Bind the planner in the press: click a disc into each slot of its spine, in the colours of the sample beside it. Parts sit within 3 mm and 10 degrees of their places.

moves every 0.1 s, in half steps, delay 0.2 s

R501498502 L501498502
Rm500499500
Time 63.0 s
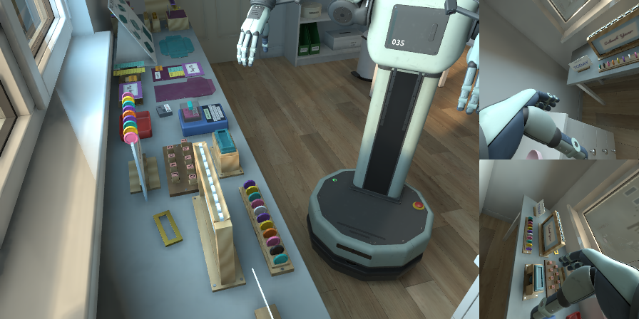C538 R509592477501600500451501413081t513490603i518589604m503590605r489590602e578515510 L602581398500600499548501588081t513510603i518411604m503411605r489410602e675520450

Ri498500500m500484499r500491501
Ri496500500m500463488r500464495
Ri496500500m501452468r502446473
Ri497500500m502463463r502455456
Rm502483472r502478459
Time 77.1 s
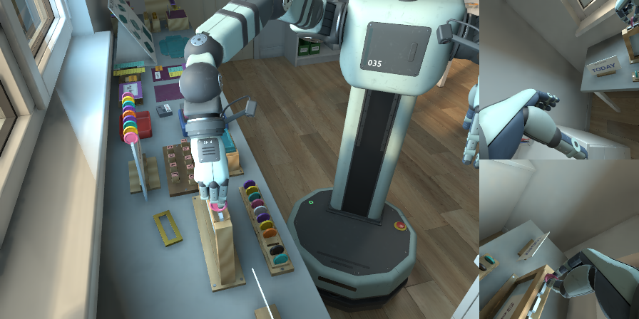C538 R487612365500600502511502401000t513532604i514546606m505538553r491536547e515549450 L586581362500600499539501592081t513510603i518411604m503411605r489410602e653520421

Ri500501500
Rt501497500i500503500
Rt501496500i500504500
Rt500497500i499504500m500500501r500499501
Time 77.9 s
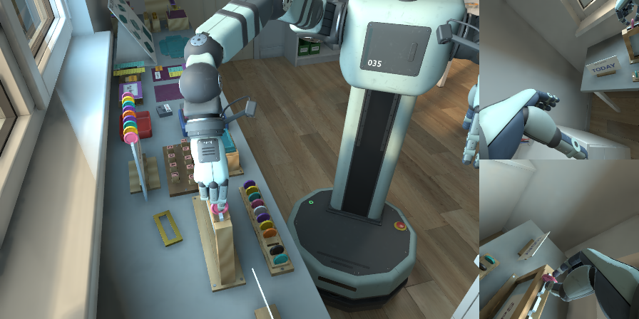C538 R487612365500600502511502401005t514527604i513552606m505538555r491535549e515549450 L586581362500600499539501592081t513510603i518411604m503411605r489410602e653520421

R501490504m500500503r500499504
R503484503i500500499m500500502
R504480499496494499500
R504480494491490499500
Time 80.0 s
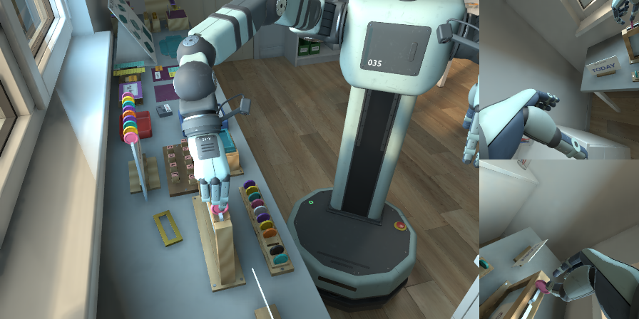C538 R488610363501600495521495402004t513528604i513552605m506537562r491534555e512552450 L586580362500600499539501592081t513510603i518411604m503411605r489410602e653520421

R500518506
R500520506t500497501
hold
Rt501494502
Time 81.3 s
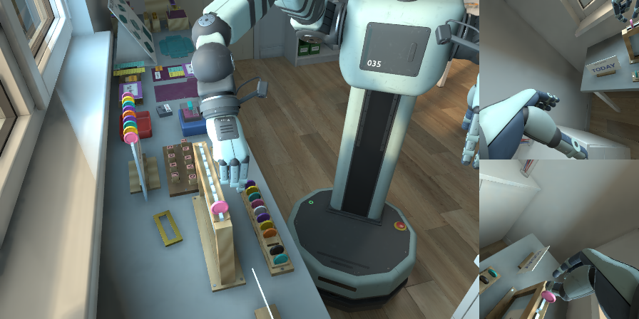C538 R498603368501600494521494402001t513530604i513550605m506537562r491534555e519540453 L586581362500600499539501592081t513510603i518411604m503411605r489410602e653520421

R533576554t499499500i500499500m499500500r500499500
R520586552
R514588552m500500501r500500501
R512590547
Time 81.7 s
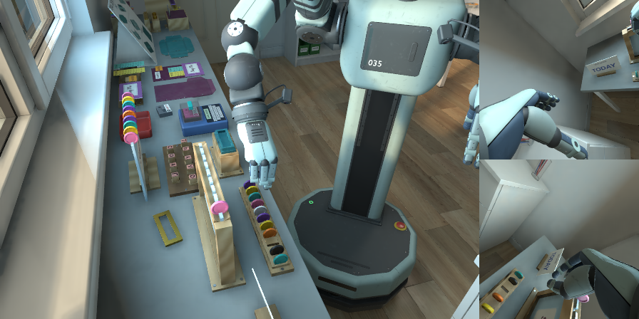C538 R508616379501600495521495402000t513531604i513549605m505537562r491534555e529531455 L586581362500600499539501592081t513510603i518411604m503411605r489410602e653520421

R510592541
R507592532
R504588524e484554467
R503570514500502500500
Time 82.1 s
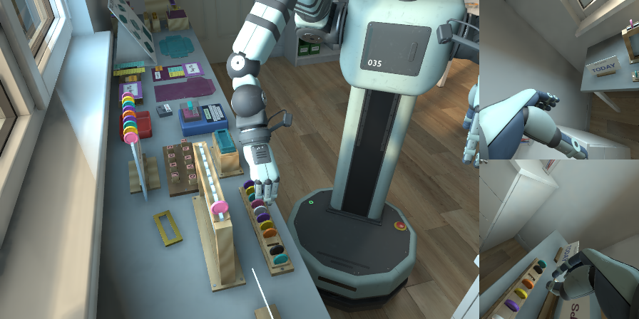C538 R511635388501600495521495402002t512529604i513550605m505537563r491534556e528536452 L586581362500600499539501592081t513510603i518411604m503411605r489410602e653520421

R501550508
R501524504
hold
hold
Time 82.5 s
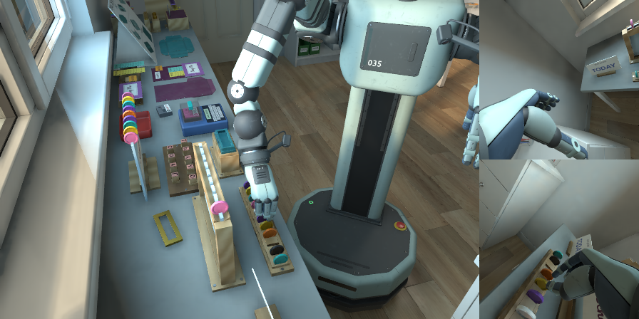C538 R511649391501600495520495402002t512529604i513550605m505537563r491534556e525545447 L586581362500600499539501592081t513510603i518411604m503411605r489410602e653520421

hold
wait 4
R498506501
R496516501
R499522503
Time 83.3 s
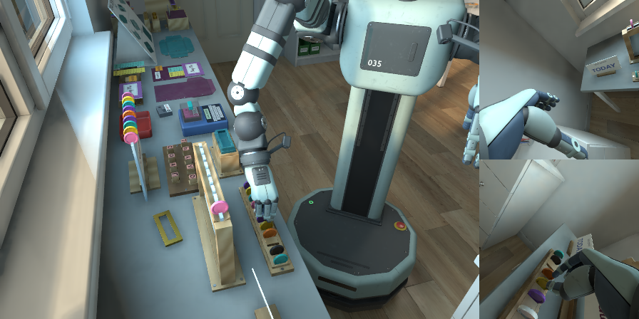C538 R511649390501600495520495402002t512529604i513550605m505537563r491534556e525545446 L586581362500600499539501592081t513510603i518411604m503411605r489410602e653520421

R501522502t500502500i500498500
R501514502t500505500i500495500
hold
Rt500505500i500495500
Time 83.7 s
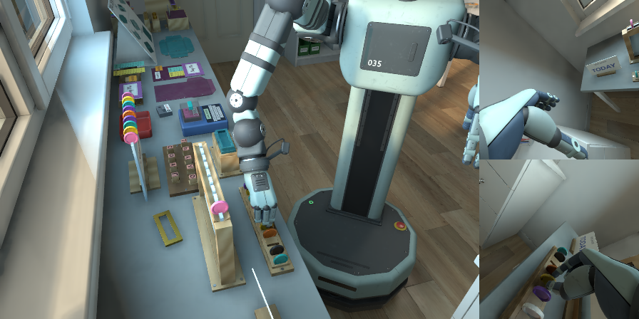C538 R510654390501600495520495402001t512529604i513549605m505537563r491534556e524549445 L586581362500600499539501592081t513510603i518411604m503411605r489410602e653520421

Rt500501499i500497499
Rt501505498i501493497m500500498r500500498
Rt501507497i502491496m500500497
Rt501511497r500500497
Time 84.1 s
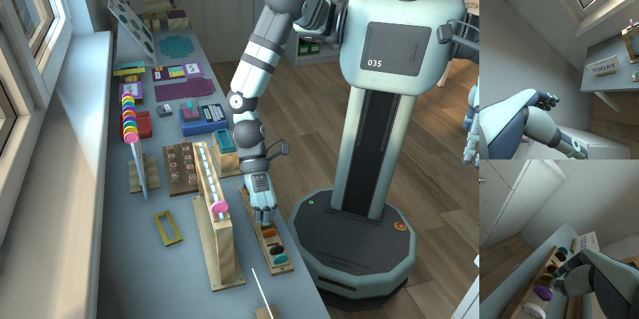C538 R510654390501600495520495402000t512531605i513546606m505537563r491534556e524549445 L586581362500600499539501592081t513510603i518411604m503411605r489410602e653520421

Rt501511497m500500497
R501500504m500500497r500500498
Rr500500498
hold
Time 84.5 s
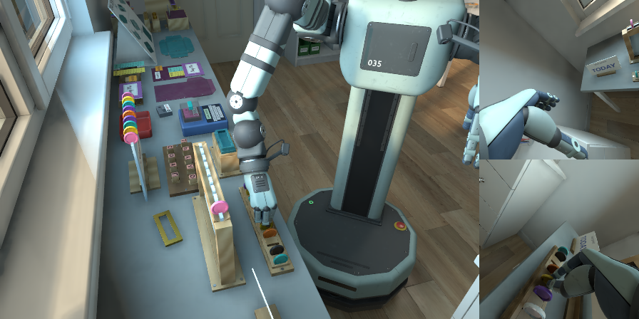C538 R510654390501600495520495402000t512531605i514543605m505537559r491534553e524549445 L586581362500600499539501592081t513510603i518411604m503411605r489410602e653520421

Rm500500497r500500498
hold
Rr500501498
R501492502
R501478502
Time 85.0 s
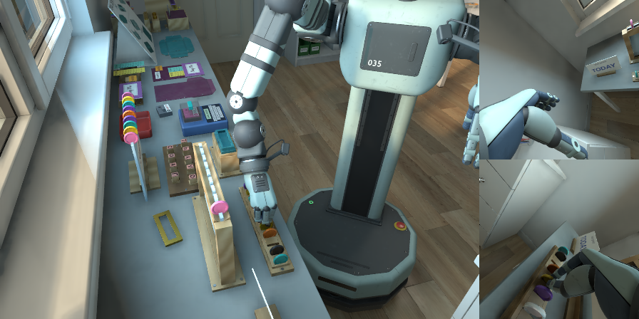C538 R510654391501600495520495402000t512531605i514543605m505537555r491534550e524549445 L586581362500600499539501592081t513510603i518411604m503411605r489410602e653520421

R500456500
R499432498
R497414492
R495404487t503511497i500495498m500501499r500501499
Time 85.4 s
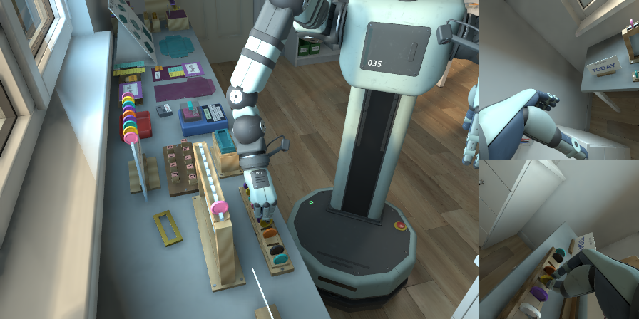C538 R510650390501600495520495402000t512531605i514543605m505537555r491535549e525546446 L586581362500600499539501592081t513510603i518411604m503411605r489410602e653520421

R493402479
R491402474
R487404469
R483408463500498500500
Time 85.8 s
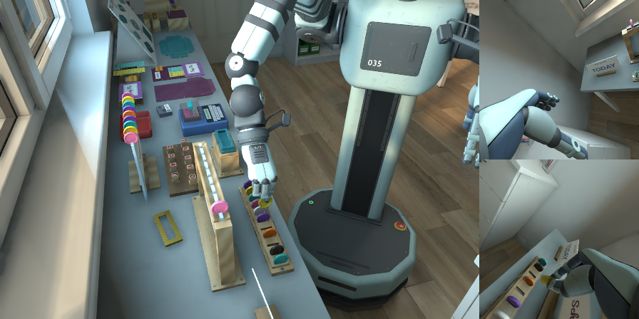C538 R509631387501600495520495402000t512531605i514543605m505538554r491536548e528535453 L586581362500600499539501592081t513510603i518411604m503411605r489410602e653520421

R470416462
R450430460
R434456463
R421486468
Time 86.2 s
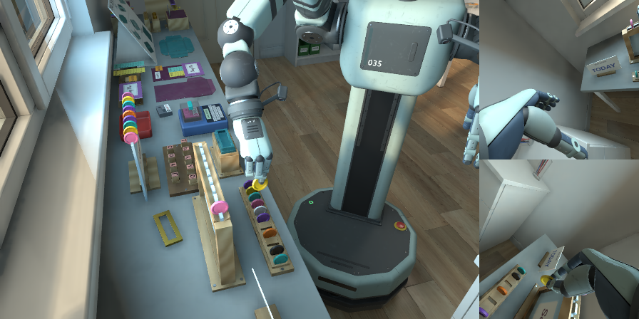C538 R505611380501600495521495402000t512531605i514543605m505538554r491536548e528530457 L586581362500600499539501592081t513510603i518411604m503411605r489410602e653520421

R428510476
R446520485
R472516493
R491506499
